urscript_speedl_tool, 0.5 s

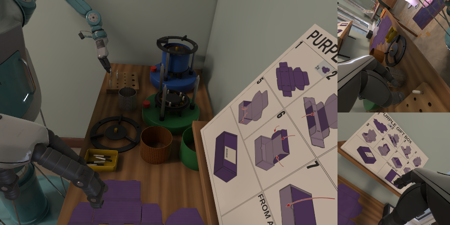R -113 265 161, 29 96 -3, 95 -29 -11, 96, tips 15 -12 123, 21 106 124, 4 106 125. L -229 581 1003, 29 96 7, -24 0 97, 7, tips 15 -31 125, 15 -63 125, 6 -43 74. Base. Camera 710, 6 63 77, 100 -10 0

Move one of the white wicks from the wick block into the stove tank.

speedl(in_tool([0.000, 0.000, 0.000, 0.00, 0.00, 0.00]), a=5) # right
rq_move(0) # right
set_thumb([0.000, 0.000, 0.000]) # right
set_index([0.000, 0.000, 0.000]) # right
set_middle([0.000, 0.000, 0.000]) # right
speedl(in_tool([0.019, 0.002, 0.077, -0.01, 0.01, 0.00]), a=5) # left
rq_move(236) # left
set_thumb([0.000, 0.000, 0.000]) # left
set_index([0.000, 0.000, 0.000]) # left
set_middle([0.000, 0.000, 0.000]) # left
set_base([0.000, 0.000, 0.000])
